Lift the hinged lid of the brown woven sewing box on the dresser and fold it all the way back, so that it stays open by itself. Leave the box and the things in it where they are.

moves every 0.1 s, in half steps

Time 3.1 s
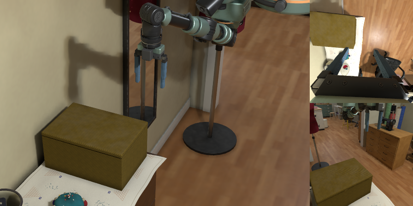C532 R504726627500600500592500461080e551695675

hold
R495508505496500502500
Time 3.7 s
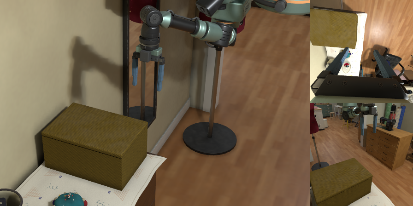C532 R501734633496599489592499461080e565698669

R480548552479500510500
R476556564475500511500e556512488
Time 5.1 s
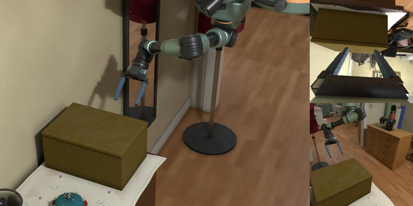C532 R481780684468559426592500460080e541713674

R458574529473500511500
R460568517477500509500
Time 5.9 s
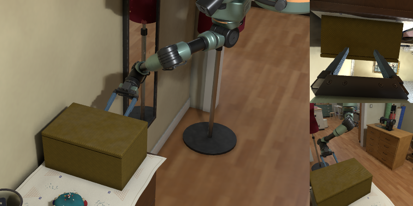C532 R470799688463537415592500460080e522731688

R500500498
R495498489
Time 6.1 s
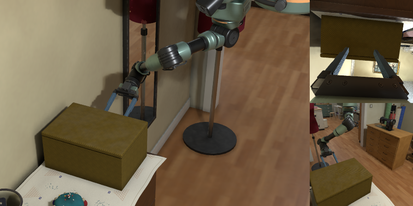C532 R469799688463537415592500460080e522731688

R490496479
R489496471
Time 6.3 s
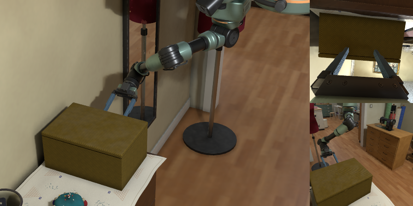C532 R468798685463537415592500460080e523730687

R488498468e507486491
R487498472
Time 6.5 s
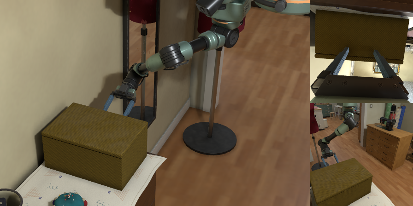C532 R467798682463537415592500460080e524729686

R489496477
R492496483
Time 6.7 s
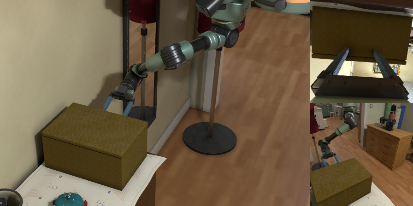C532 R466798679463537415592500460080e525728685

R493494487
R497490494
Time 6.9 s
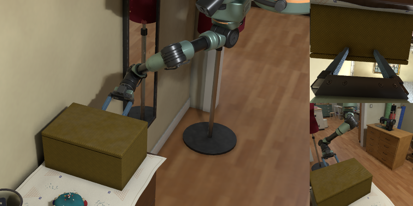C532 R465797678463538415592500460080e526727685

R500488498
R500486498
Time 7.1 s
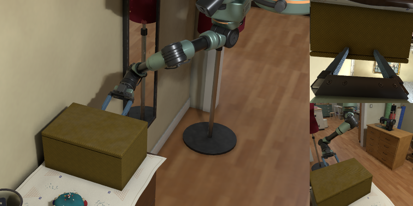C532 R465795678463538415592500460080e526727684

R500482498
R498480498
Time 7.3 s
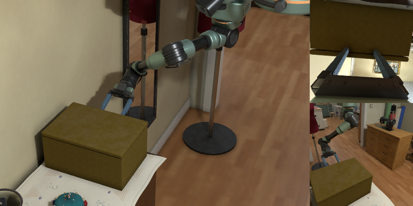C532 R465793678463538415592500460080e526725684

R498478498
R497474494e504476498
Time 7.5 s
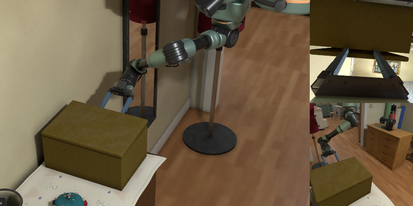C532 R465791677463538415592500460080e527724683

R495468489e506472497
R492460483e513470491
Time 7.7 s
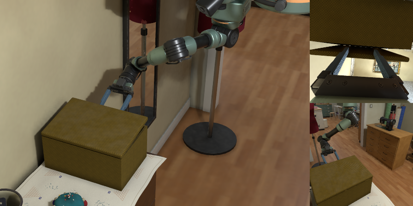C532 R465788677463538415592500460080e528721683

R491452477e517464490
R489442473502500498500e523454489
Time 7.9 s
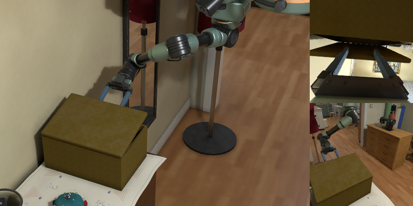C532 R463781673463538415592500460080e530717682

R487432470506500497500e532448486
R484426466509500495500e538446484
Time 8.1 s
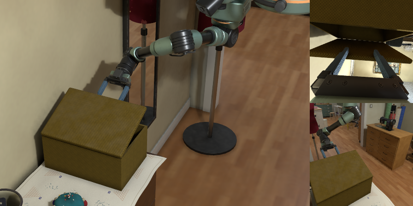C532 R462773670464541416592500460080e533711680

R483424460511500495500
R480424451511500495500e543474479
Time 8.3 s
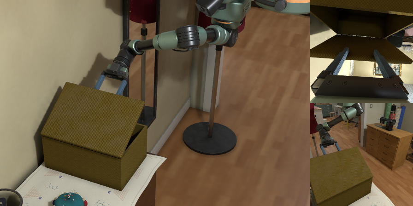C532 R460764665465545418592500461080e537706679

R474424445511500495500e541500473
R473430438511500495500e533504478
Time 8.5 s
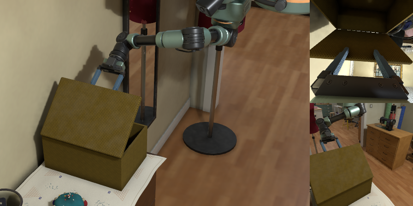C532 R457756659466550420592500461080e542705676

R472436432511500495500e521492490
R468444428510500497500e510488499
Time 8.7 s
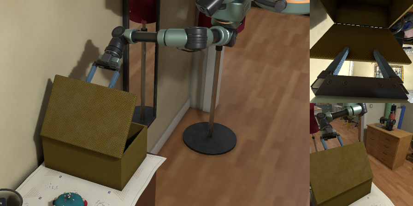C532 R454749651467554422592500461080e544705675

R467452424510500497500e502492502
R467464424509502495500e491500505
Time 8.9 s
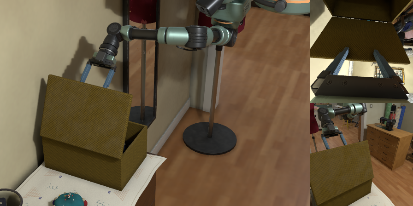C532 R451745644468557424592500461080e544704675

R468474426509502495500e481508508
R469482434508500497500e477512511
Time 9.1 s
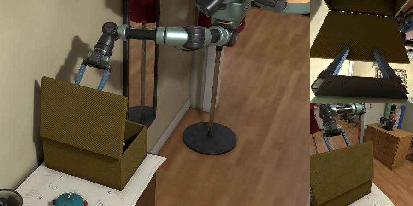C532 R447742636469560427592499461080e542705676

R473490440506500499500e474514513
R480496451504500498500e474514513
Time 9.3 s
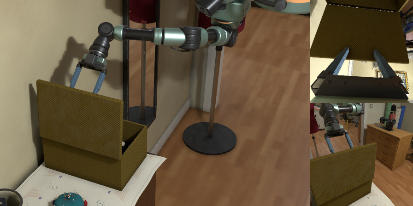C532 R444741628470563429592500461080e539706678

R484498462504500498500e476512513
R487500472
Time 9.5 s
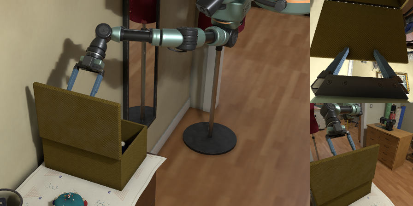C532 R442741624470565430592500461080e536707679

R490500479
R493500487
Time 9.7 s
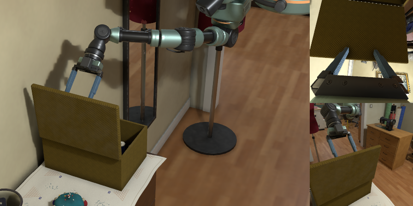C532 R441741622470564430592500461080e534708680

R497500494
hold
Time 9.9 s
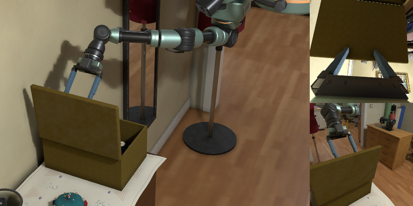C532 R441741622470564430592500461080e534709681

hold
R507492513
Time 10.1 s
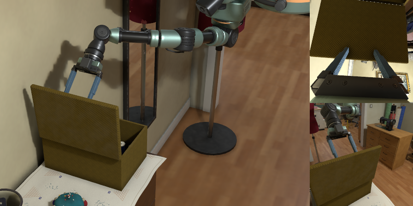C532 R441741622470564430592500461080e534709680

R513482530
R520472549
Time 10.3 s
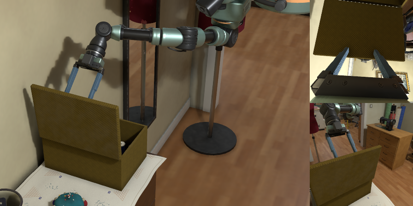C532 R443738626470564429592500461080e536707679

R527464562
R530460568
